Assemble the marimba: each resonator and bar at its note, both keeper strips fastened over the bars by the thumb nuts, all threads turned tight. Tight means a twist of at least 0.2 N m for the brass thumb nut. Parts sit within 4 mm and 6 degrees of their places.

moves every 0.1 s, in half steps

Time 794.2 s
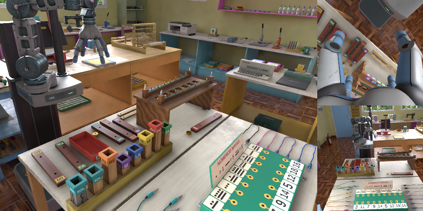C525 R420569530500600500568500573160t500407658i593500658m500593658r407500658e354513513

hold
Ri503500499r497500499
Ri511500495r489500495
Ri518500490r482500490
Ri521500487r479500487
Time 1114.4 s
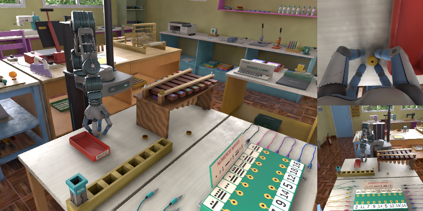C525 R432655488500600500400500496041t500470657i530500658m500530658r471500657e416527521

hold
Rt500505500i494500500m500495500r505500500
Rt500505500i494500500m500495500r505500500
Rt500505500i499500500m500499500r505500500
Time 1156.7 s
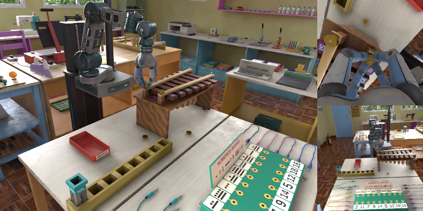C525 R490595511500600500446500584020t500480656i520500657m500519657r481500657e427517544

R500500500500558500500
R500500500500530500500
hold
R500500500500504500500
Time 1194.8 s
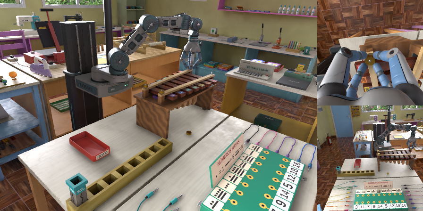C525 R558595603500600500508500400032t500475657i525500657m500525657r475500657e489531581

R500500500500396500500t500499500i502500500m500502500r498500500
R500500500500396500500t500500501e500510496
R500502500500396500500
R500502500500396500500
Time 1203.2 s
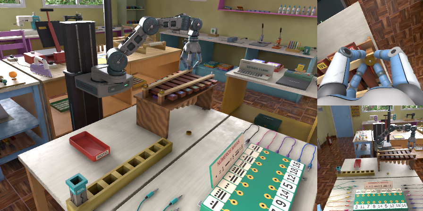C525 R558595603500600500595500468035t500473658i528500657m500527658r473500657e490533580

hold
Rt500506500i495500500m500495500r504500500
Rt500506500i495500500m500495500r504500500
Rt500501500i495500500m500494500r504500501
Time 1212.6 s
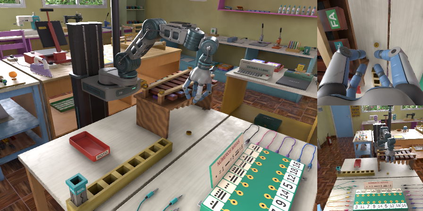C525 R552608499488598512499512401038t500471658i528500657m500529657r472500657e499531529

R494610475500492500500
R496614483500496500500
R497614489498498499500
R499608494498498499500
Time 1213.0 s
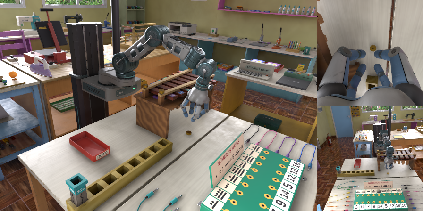C525 R551632496487598512503513401038t500471658i528500657m500529657r472500657e503538524

R499594497
R499570497
R498536499
R500510500
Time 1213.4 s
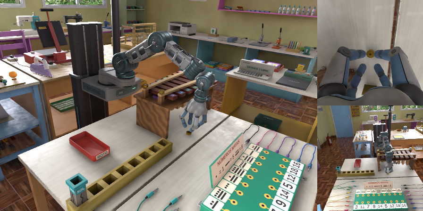C525 R551644496487598512503513401038t500471658i528500657m500529657r472500657e506545522

hold
hold
R500512500
R502526501
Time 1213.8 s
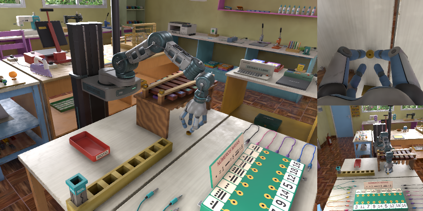C525 R551646496487598512503512401038t500471658i528500657m500529657r472500657e506545522

R502534501
R501534498
R500530500
R500524500
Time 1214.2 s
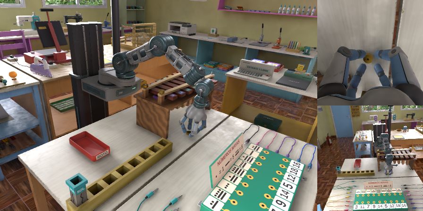C525 R551653496487598512503513401038t500471658i528500657m500529657r472500657e508549520

R501512498497500498500
R502504497494500494500
R506502494490500489500
R511502490487500487500
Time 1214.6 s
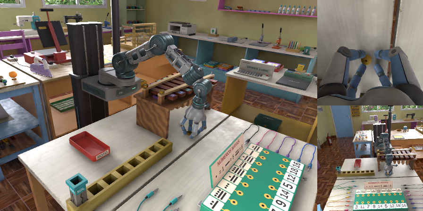C525 R552654495493599507503507400038t500471658i528500657m500529657r471500658e508548521

R514502490486500484500
R511504490486500484500
R497502501
R487500513
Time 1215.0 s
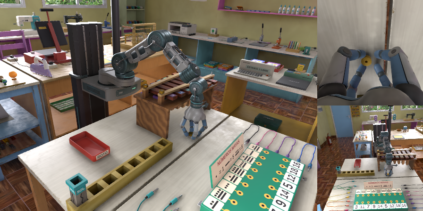C525 R553655494501600500503500400038t500471658i528500657m500529657r471500658e506543523

R487500513
hold
R498500499501500503500
hold
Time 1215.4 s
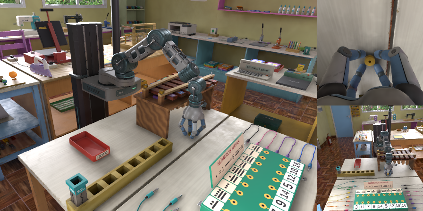C525 R552655495500600500503500400038t500471658i528500657m500529657r471500658e505542524

hold
hold
Rt500505500i495500500m500496500r505500500
hold
Rt500505500i495500500m500496500r505500500
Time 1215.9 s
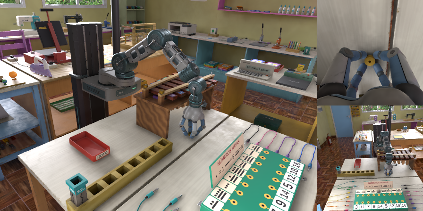C525 R552655495500600500503500400031t500475658i524500657m500525657r475500658e505542524

Rt500505500i495500500m500496500r505500500
Rt500505500i495500500m500496500r505500500
Rt500501500i499500500m500496500r501500500
Rt500504498i495500498m500496498r505500498
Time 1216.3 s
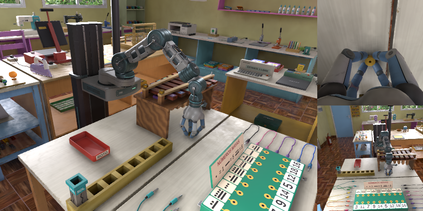C525 R552654495500600500503500400026t500478658i522500658m500523658r477500658e505542524

Rt500510495i486500493m500487494r515500493
Rt500515492i478500488m500479489r523500488
Rt500516492i476500487m500477488r525500487
Rm500478488
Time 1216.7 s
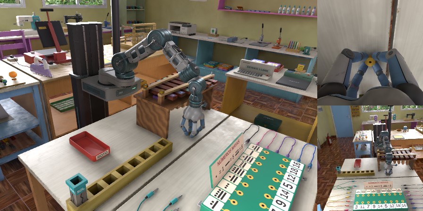C525 R552655495500600500503500400022t500480657i520500657m500521657r479500657e506542524

Rr523500487
hold
hold
R502468501
R501436503
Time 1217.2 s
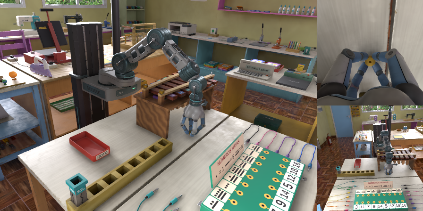C525 R552650495500600500503500400022t500480657i520500657m500521657r479500657e505541524

R501408506500498500500
R500394507
R503386507500496500500e461458521
R504384509
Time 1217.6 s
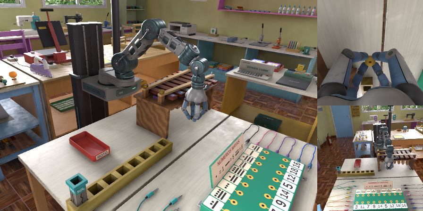C525 R553628496500600499506499400022t500480657i520500657m500521657r479500657e498532529

R505384510502496501500
R510388518502494501500
R517396537502488501500
R524406555500480500500
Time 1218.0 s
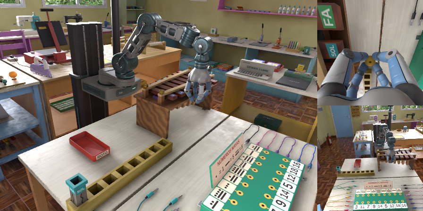C525 R555605502501600500512500401022t500480657i520500657m500521657r479500657e493526534

R535424576500474500500
R539440588499470502500
R544460596501468503500
R547474602502466501500
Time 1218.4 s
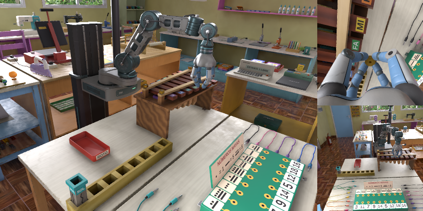C525 R563594521500600500533500406022t500480657i520500657m500521657r479500657e495523543

R549482603500464500500
R546484604500464500500
R546484604500464500500
R546484604500464500500
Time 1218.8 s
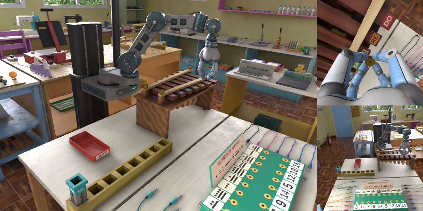C525 R573590542500600500557500418022t500480657i520500657m500521657r479500657e501524553

R547488605500464500500
R547492605500466500500
R547494605500464500500e543530544
R545494601501464498500e547536539
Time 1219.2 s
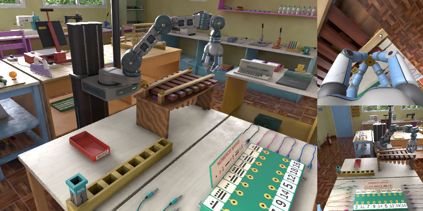C525 R583589565500600500577500436022t500480657i520500657m500521657r479500657e510529564

R539496588500470500500e543534541
R534496573500476500500e538530540
R520498543500486500500t500514493i477500487m501478487
hold
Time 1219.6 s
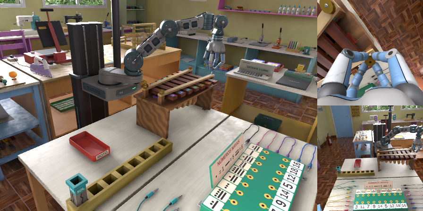C525 R589588578500600500585500447022t500480657i520500657m500521656r479500657e518535571

R499498497
hold
hold
hold
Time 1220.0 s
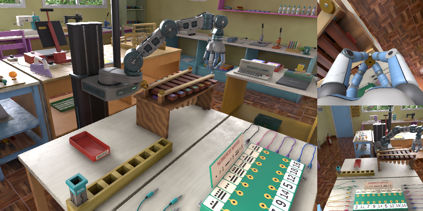C525 R589588578500600500585500447022t500480657i520500657m500521656r479500657e518535571

hold
hold
hold
R500506500500498500500
R500514500
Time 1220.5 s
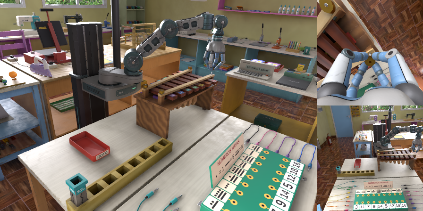C525 R589589577500600500585500448022t500480657i520500657m500521656r479500657e518535571

R500520500e495492504
R499520497e494488506
R500512500e495492504
Re497498501
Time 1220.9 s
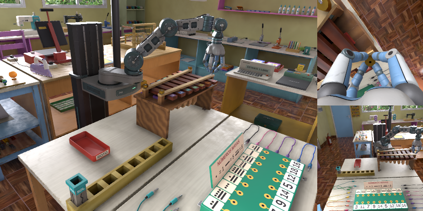C525 R589592577500600500585500448022t500480657i520500657m500521656r479500657e517533572

Rt500509497i484500492m501485493r517500492
Rm501485493
Rt500509496m501485493
R498502499m501485492r516500491
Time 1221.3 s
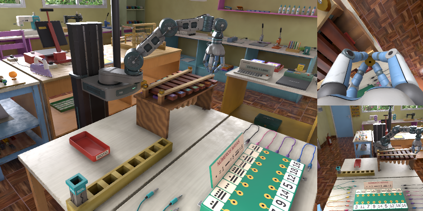C525 R589592577500600500585500448022t500480657i520500657m500521657r479500657e517533572

R500506500m501486493r516500492
R500508500e499506494
R500508500t500508496i485500493m501486493e498508492
R498506499500524500500m501486493e499506494
